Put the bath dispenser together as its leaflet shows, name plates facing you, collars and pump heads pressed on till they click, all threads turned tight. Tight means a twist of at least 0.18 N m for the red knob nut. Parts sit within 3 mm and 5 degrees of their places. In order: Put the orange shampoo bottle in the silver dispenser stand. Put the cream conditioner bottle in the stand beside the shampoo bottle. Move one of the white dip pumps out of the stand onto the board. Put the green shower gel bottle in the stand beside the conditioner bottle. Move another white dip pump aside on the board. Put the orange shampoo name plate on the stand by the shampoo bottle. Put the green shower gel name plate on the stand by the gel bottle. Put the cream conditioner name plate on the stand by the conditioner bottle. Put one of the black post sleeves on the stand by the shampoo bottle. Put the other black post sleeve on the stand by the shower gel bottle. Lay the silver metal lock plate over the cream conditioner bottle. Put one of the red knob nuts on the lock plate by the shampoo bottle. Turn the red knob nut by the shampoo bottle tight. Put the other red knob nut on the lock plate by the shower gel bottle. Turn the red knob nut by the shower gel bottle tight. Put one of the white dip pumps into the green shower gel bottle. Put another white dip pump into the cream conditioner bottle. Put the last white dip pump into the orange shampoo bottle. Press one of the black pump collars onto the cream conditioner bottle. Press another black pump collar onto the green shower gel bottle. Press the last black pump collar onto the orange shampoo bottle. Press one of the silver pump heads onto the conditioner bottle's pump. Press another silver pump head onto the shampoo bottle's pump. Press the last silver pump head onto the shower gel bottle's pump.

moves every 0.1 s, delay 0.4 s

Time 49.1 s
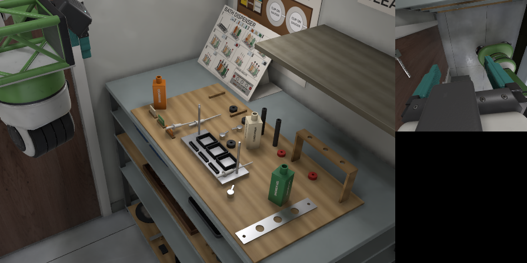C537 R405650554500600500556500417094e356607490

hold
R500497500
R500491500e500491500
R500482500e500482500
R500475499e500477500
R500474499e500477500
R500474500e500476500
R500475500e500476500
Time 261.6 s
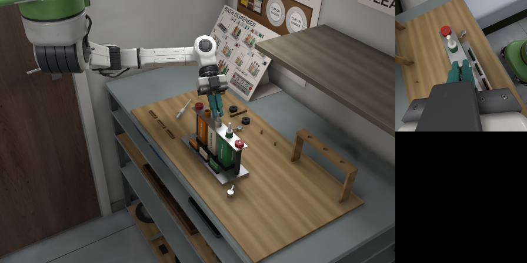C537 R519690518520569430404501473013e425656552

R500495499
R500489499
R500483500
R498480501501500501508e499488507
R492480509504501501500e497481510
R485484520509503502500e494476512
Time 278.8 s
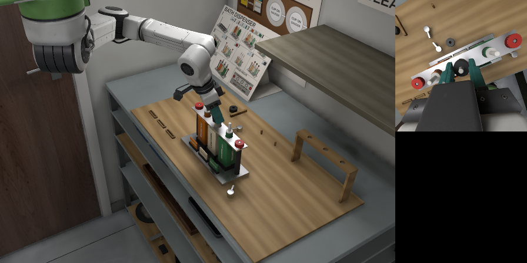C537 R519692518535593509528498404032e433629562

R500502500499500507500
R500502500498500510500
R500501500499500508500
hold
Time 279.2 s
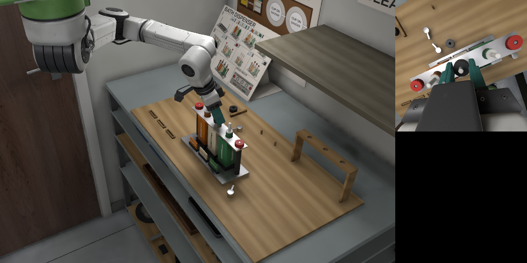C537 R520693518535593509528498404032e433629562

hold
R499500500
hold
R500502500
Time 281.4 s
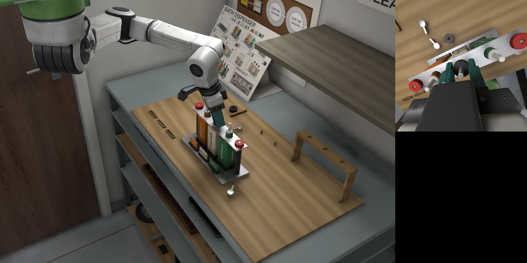C537 R520696518525597507528500404032e438629561

hold
hold
hold
hold
hold
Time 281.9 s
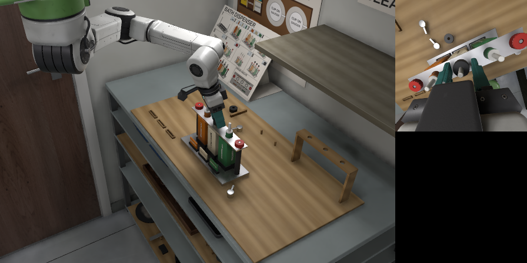C537 R520696518525597507528500404046e438629561

R499492500
R500482500
R502470501500505500500e500481504
R505463503500512500500e499474505
R514463514500522500500e497479504
R524472524500530500500e499500500
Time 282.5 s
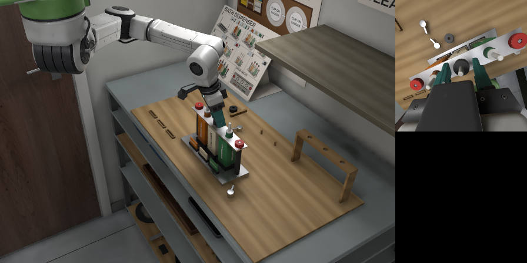C537 R520694518525597507528500404047e438628561

R529495529500534500500e504514497
R527519527500534500500
R518539518500534500500
R509550508500534500500
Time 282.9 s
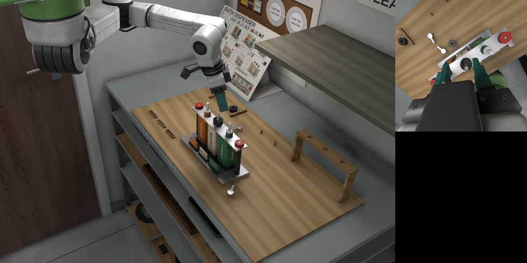C537 R524679522526597502505500400047e438619563

R503556502500535500500e506529491
R499556499501534499500e507527490
R498552498501531499500e508526489
R498546498500527500500e509523489
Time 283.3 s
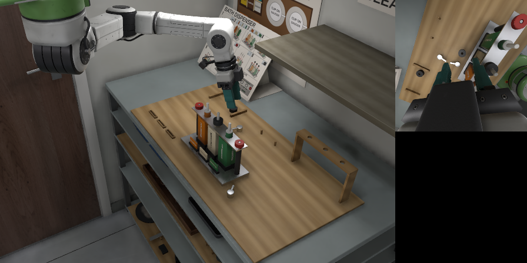C537 R533688531523597488457499410047e440627561

R499536499500518500500e508517491
R499525499500508500500
R499512500
hold
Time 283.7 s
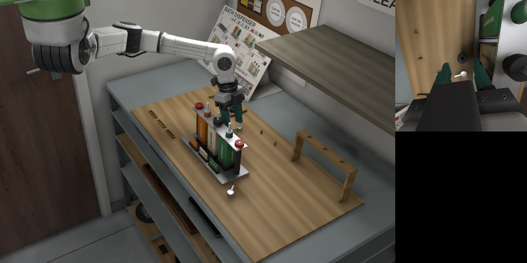C537 R533711531516597479421500439047e443639557

R500500500501500499500
hold
R500499500500500500500
R500503501
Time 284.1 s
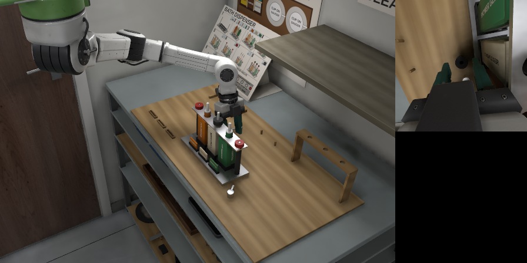C537 R533720531513597477414499449047e446645554

R500510501
R500517500
R501521499
R500521499
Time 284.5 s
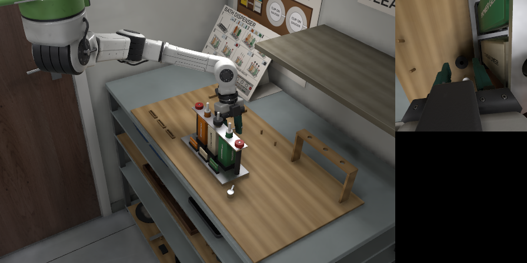C537 R533720531513597478414500449047e445645554

R500517500
R500510500
R500504500
hold
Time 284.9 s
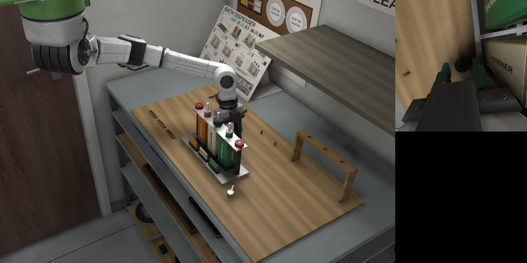C537 R533728531513597478414500449047e446648552

hold
R500499500500500500475
hold
hold
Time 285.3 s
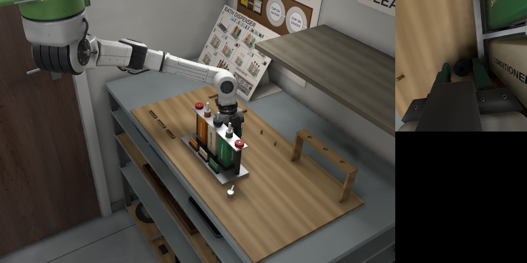C537 R533732531513597478414500449047e447651550

R499500500
hold
hold
R500500500
hold
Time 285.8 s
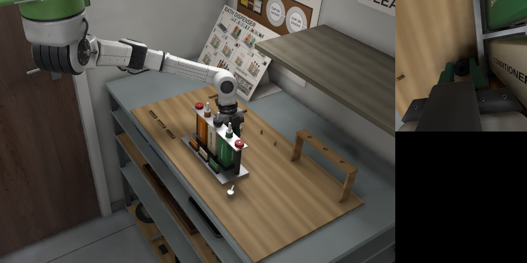C537 R533731531513597478414500449033e447651550

hold
R500494500
R500487500e500490505
R500475500
R500465500
R500455500
R500448500e497474512
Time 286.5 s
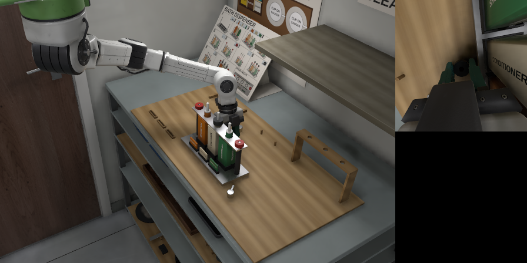C537 R533730531513597478414500449033e447651550

R500443500e499470512
R500443499e499469511
R500443498e500469509
R500444495e501471507
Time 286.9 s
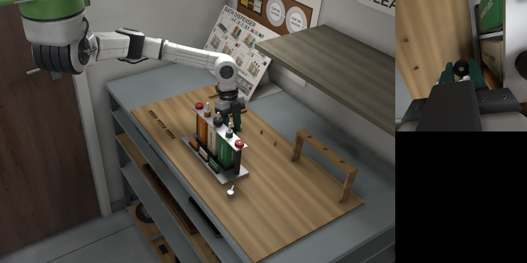C537 R533714531514597478414500449033e445643554

R498448486e500472506
R495455474
R493470460
R491487451500499500500
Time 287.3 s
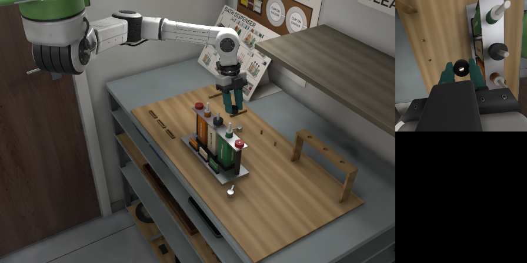C537 R533690531514597478414500449033e444630559

R491502452
R492510459e510505496
R495516473e508507496
R498517486e504509497
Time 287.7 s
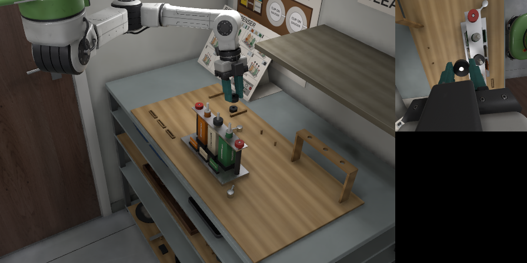C537 R531674518513597478414500449033e446621561

R499511495e500507499
hold
hold
hold
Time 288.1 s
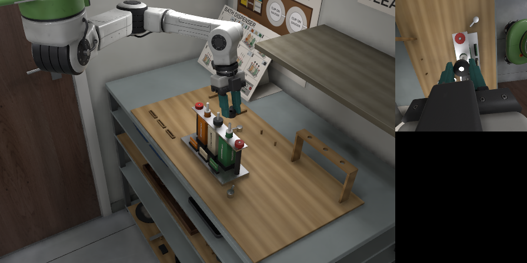C537 R528679504513597478415500448033e450623559

R500506500
R499512500
R499514499
R500511499
R500510500
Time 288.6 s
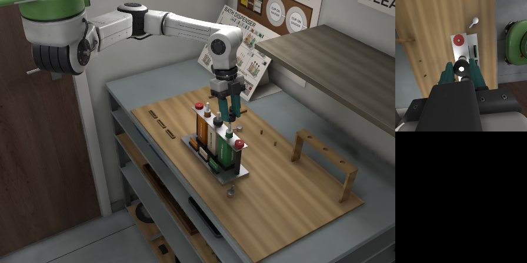C537 R528681503514597478415500448033e450624559

R500510500499500500500
R499512502494500497500
R499512503490500495500
R499510503492500496500
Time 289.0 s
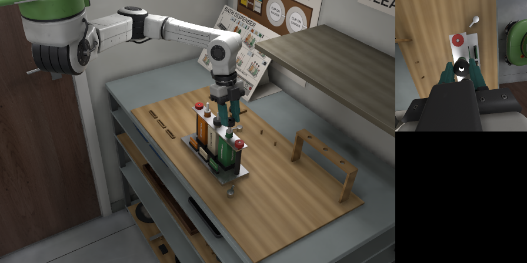C537 R528686503514597478415500448033e449627558

R500506500
R501503498499500500500
R501501497
R501501498501500500500
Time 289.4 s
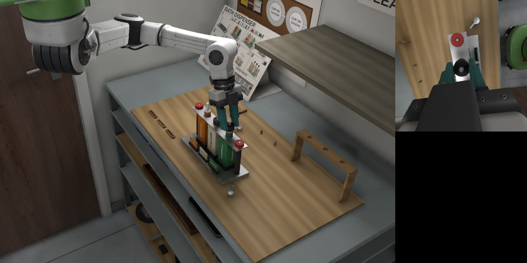C537 R528691503517594471415499448033e444634558

R500501499503500501500e507493500
R500502500506500503500e513487500
R500502500509500504500
R500502500507500503500
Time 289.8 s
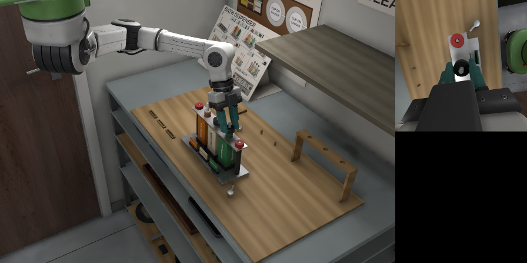C537 R528693503518593468415498448033e443637558

hold
R499500500501500500500
R500499500
R500499500
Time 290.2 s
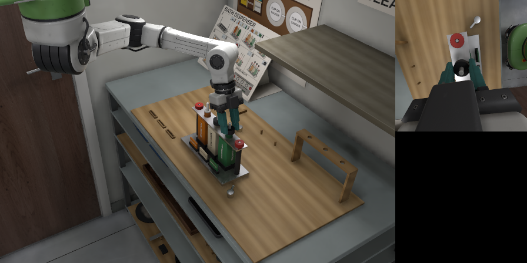C537 R528694503515596475415500448033e447633557

R500502500
R499507500
R499509499
R499510499
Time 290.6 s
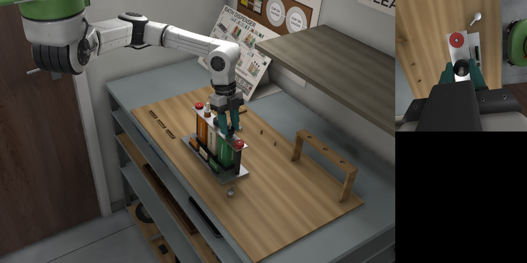C537 R528694503514597478415500448033e449632557

R500511499
hold
hold
hold
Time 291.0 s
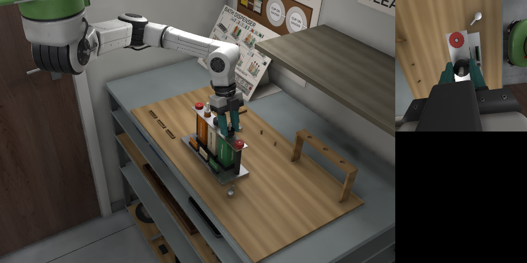C537 R528695503514596478415501448033e449632557

R499503500
R499498501
R499497501
hold
R500497500
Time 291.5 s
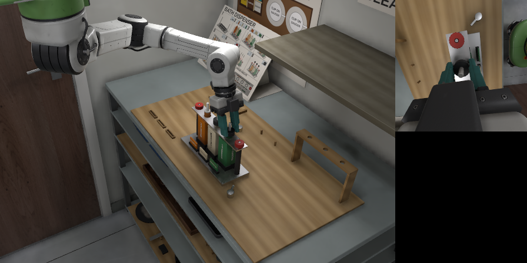C537 R528696503514596478415501448033e449633557

hold
hold
R500498500
R500499500500500500515
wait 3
R499500500
hold
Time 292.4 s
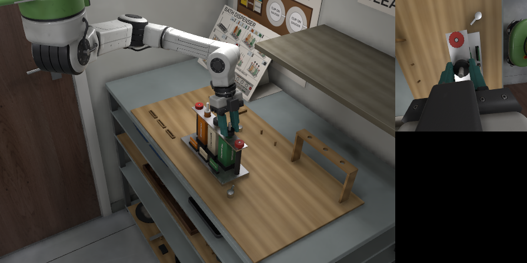C537 R528695503514597478415501448033e448633557

hold
hold
R500492500
R500483500500500501491
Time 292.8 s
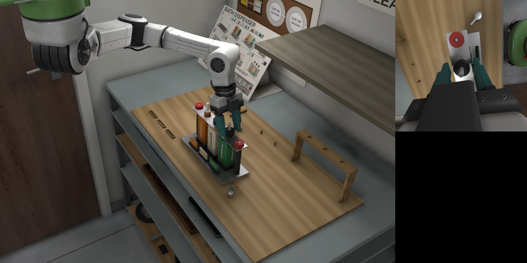C537 R528695503514597478415501448048e448633557

R500472502e503481504
R498466507501502501500e500476506
R495465522503504501500e494475507
R493471536505505503500e488477508
R491482547505506503500e486480507
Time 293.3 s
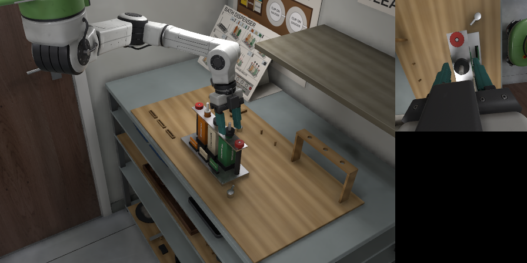C537 R528692503514597478415500448048e449631558

R490492552506507503500e484487506
R489498555506507503500e484500504
R490499554506507503500e485504503
R490500554507507503500e487500503
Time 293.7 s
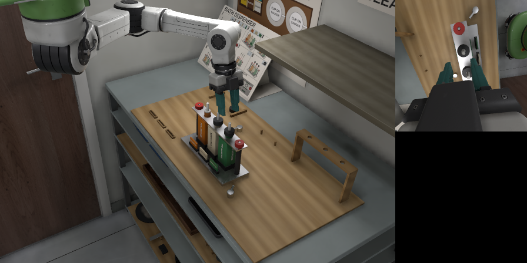C537 R526679512511598482412500452039e447621560

R490500555507507503500e488497503
R490501555507506503500e490498502
R490502554507506502500e492501501
R490510551507507502500e493501501
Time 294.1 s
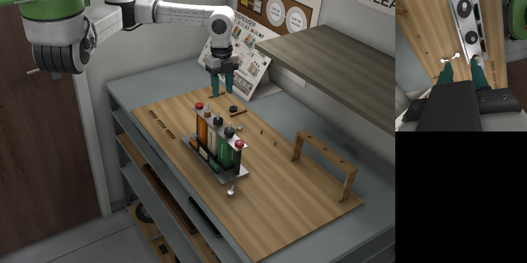C537 R522677534505599489408500461039e440619562

R491522546507507502500
R494535535507507502500
R496544522507507501500
R499551511507507501500
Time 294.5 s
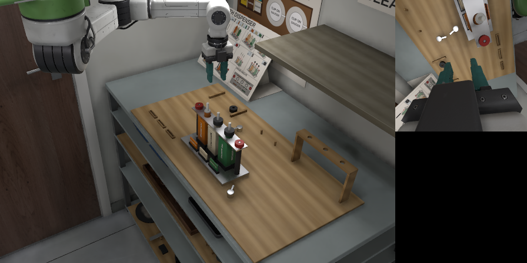C537 R518677557501600498405500470039e435619563

R502552506507507501500e507519495
R510551507507507500500
R518546512508506500500
R529536518507506500500
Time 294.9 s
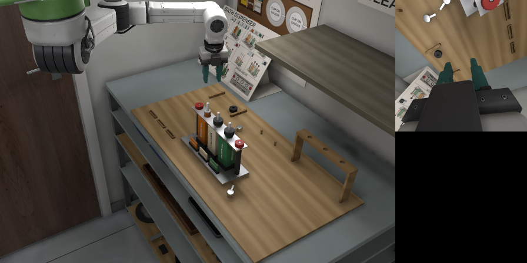C537 R515690573498600507402500480039e434623563

R537525522507507500500
R538515523506506500500
R535508520504504500500
R527503515
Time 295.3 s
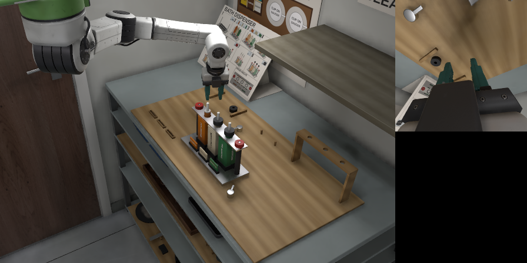C537 R519712577498598517401500490039e440632560

R519501510
R510500506501500499500
R505499502
R501499500
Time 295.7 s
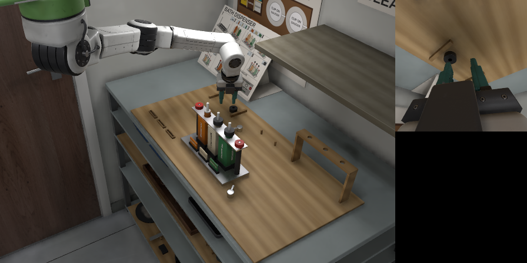C537 R533720586499597525400499498039e458636552

hold
hold
R501507500
R501514500
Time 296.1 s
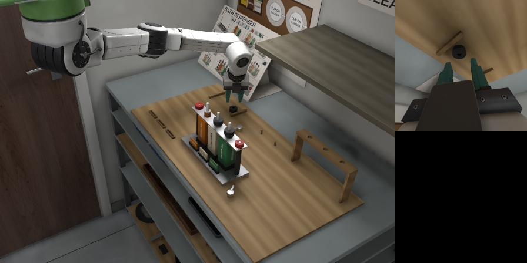C537 R538720589499597526400500498039e465636548

R501520499
R500521500
R500519500
R500514500
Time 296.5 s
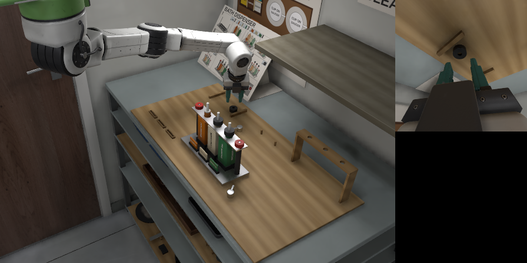C537 R539721589500597526400500498039e465637548

R500507500
hold
hold
R499499500500500500484
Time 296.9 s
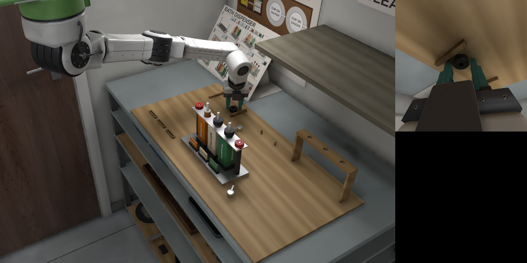C537 R539730589499597526400500498039e469641544

hold
hold
hold
hold
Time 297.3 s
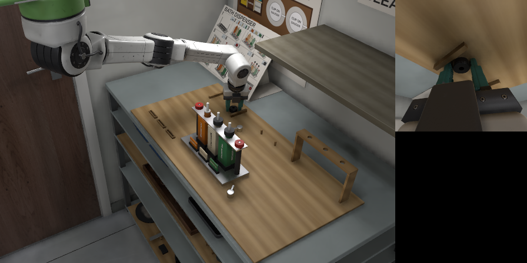C537 R539732589500597526400500498039e470642543

hold
hold
hold
R501494500
